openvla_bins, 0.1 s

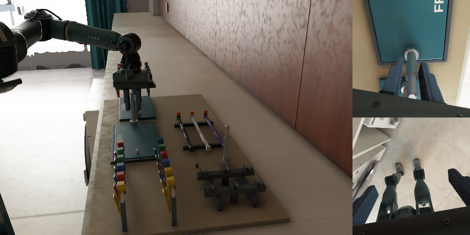R -359 91 387, 2 93 37, -58 31 -75, 110. L -143 -35 1145, 1 93 37, -99 -4 13, 25. Base. Camera 481, -2 -93 -37

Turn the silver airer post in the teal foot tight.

128 128 128 128 128 128 255 128 128 128 127 92 114 58 128 128 128
